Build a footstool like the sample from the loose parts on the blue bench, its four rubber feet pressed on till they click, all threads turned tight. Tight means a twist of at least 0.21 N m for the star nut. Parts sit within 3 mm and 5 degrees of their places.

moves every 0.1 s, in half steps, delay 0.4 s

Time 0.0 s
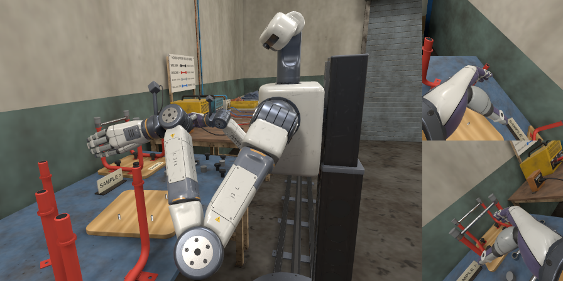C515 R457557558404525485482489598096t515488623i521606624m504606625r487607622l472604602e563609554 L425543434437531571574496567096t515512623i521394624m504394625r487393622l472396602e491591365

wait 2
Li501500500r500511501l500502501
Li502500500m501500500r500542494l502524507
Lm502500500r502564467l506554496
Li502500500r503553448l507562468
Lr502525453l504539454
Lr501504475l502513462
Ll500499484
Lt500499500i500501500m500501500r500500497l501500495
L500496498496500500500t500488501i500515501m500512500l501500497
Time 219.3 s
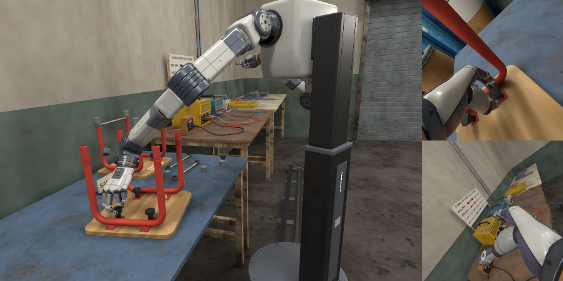C515 R542487659410525535533489594096t515488623i521606624m504606625r487607622l472604602e632539602 L416607445500600500537500593025t516474624i524434625m506435625r490460561l479460555e484507439

L502500500502524500500t500488497i498507498m500506498
L502500500502506500500t500496499i499503499m500502499r500500501l500500501
Lt500501500i500499500m500499500
L502500500500502500500t500504500i500497500m500497500r500501501
L500500500500496500500t500506500i500496500m500496500
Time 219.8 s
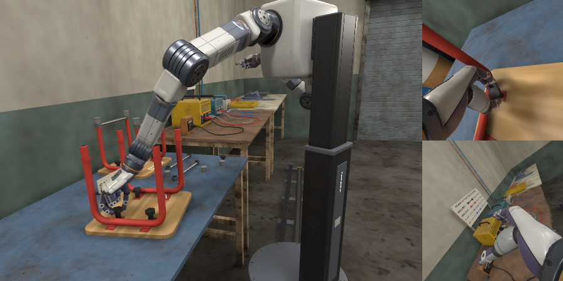C515 R542487659410525535533489594096t515488623i521606624m504606625r487607622l472604602e632539602 L416607446501600499591500542024t516473624i525434626m505435625r490459558l479460552e483494431

L498500500500464502500t499507500i500493499m501493499r500500502l500500502
L496500500500428502500t499504500i499494499m501493499r500500502
L498502500500406500500i499497500m501496500r500499505l501502503
L500500500500402500500i499500500m500500501l501502503e499560540
L502500500500402500500r500500504l501501503
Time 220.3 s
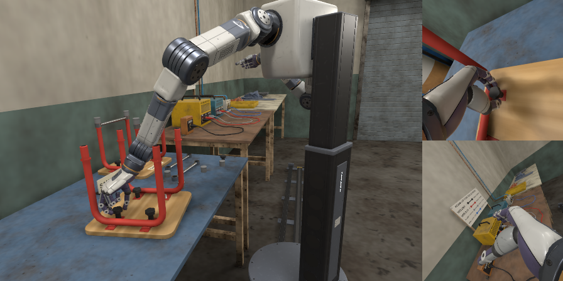C515 R543487659410525535533489594096t515488623i521606624m504606625r487607622l472604602e632539602 L417607446501600500592499539031t516476624i525430626m505431626r490460559l478460553e483493431

L500500500500402500500i500501500m500501500
L500500500500404500500r500500502
L500500500500404498500t500495500i500504500m500506499l500500502
L500500500498404498500i500505500m500505500r500500501
L500502500498412500500i500505500m500505500
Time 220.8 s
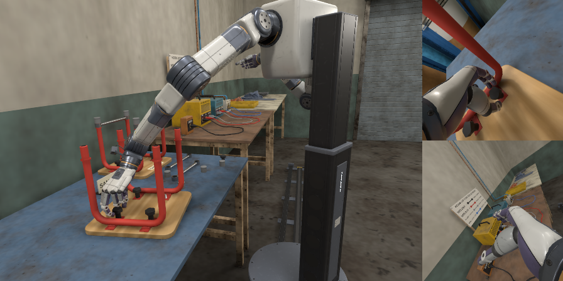C515 R543487659410525535533489594096t515488623i521606624m504606625r487607622l472604602e632539602 L416607446500600501542500591040t515480624i523425625m506426626r490459564l479462557e484506438

L502500502498442500500t500496500i500505500m500505500
L502500500500476500500t500502500i500505500m500505500
Lt500502500i500505500m500502500
L500500498500500500500t500495499i500502499m500502499
Lt501487498i499504499m500504498r500500497l500499498
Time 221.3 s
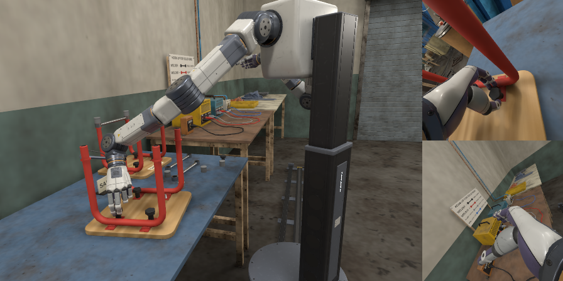C515 R543487659410525535533489594096t515488623i521606624m504606625r487607622l472604602e632539602 L416607446500600501462499592031t515477624i523430625m506431625r490460566l479461560e478517459

Lt501484496i499505498m500506497l501500497
L500498500500516500500t501486497
L500498498500548500500t501486497i499508498m500508498r500500497l501499497
L500498498500578500500t501486497i499509498l501500497e534480411
L498498498500598500500t501485496m500508497r500500497
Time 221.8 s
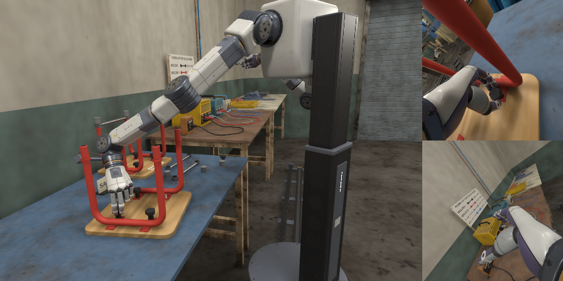C515 R543487659410525535533489594096t515488623i521606624m504606625r487607622l472604602e632539602 L417607446500600501452499588027t515476624i524434625m506434625r490460566l479461559e476517464

L498500500500608500500t501483496r500500497l500500498
L498500500500616500500l500500498
L500498500500618500500r499499497e506420426
L500498500500618500500l500499498
L500500502502614500500
